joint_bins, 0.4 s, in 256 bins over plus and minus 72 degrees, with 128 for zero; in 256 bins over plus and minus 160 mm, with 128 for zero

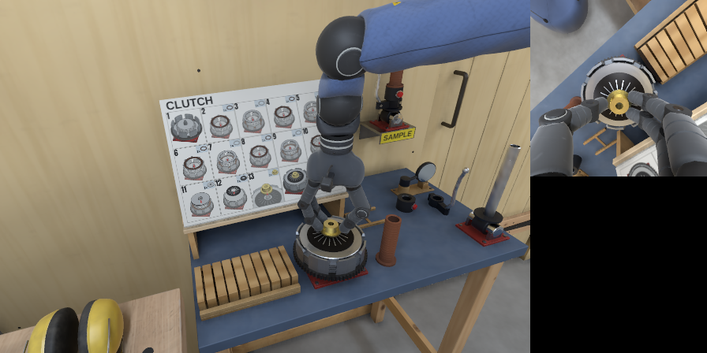R joints 108 22 -110 87 -78 17 115, 853 -86 121, 1 -1 -100, 78 63 0, 31, tips 0 -29 176, 15 25 178, -15 23 178. Torso joints 609. Base. Camera 438 233 535, 80 -33 -50, -41 -91 -6

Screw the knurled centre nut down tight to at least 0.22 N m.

133 127 120 130 136 132 55 57 128 127 128 128 131 128 128 131 128 127 128 128 128
